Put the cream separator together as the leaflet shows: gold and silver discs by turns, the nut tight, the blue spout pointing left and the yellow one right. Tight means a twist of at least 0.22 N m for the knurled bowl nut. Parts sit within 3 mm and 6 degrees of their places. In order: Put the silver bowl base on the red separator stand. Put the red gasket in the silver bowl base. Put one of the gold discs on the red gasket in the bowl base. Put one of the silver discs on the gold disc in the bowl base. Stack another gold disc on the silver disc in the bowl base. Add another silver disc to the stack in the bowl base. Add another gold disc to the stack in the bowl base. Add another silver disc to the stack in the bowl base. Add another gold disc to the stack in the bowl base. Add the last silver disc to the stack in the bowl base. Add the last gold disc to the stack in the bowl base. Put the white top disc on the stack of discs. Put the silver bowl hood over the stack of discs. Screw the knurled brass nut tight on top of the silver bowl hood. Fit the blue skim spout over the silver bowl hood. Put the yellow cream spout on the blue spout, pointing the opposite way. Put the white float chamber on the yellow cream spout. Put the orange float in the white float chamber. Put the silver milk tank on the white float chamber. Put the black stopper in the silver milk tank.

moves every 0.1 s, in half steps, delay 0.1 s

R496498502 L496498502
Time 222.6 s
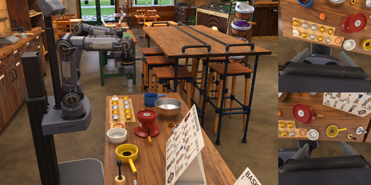C521 R484617572500600500524500403110e407560585 L463621670500600500524500403110e399559715

L496500502
R498500501e500492500 Le502492499
Re500484500 Le503484501
Re500474500 L499500503e503476501
Re501470502 Le504472500
Re503464501 Le504466500
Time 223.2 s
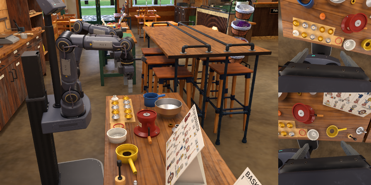C521 R484617572500600500524500403110e407557585 L463621670500600500524500403110e399556715

Re503460501 Le504462500
Re504458500 Le505458497
Re505458502 Le507460497
Re505458502 Le508460498
Re507460501 Le508464498
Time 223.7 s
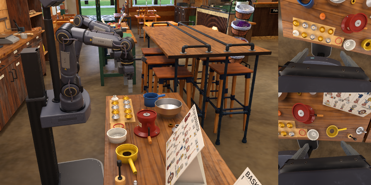C521 R484617572500600500524500403110e408547585 L463621670500600500524500403110e400547714

Re507466501 Le508468498
R496496502e505470502 L496498502e507472497
Re505478502 Le505480497
L496496502
hold
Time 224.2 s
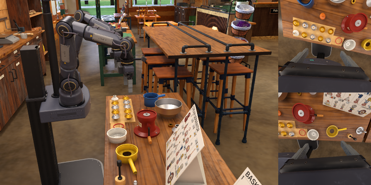C521 R484617572500600500524500403110e409539586 L463621670500600500524500403110e402539714

hold
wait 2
L498498501
B503493497
B508481491
B513466483
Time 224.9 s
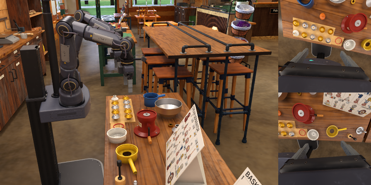C521 R484617571500600500524500403110e410538585 L463620669500600500524500403110e403539713

B517454477
B521445473
B522442472
R498498501 B521445473
B518454477
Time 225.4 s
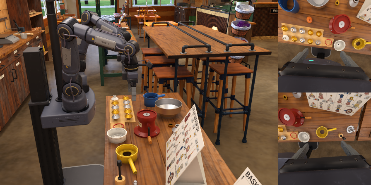C521 R491617541500600500516500401110e418538561 L478621641500600500516500401110e421539690

B514465483
B508478489
hold
hold
hold
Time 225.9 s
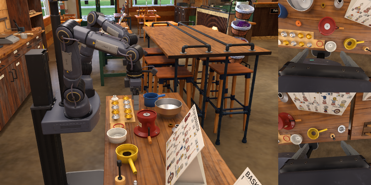C521 R494617521500600500511501401110e421538545 L486621621500600500511500401110e432539673

hold
hold
hold
hold
hold
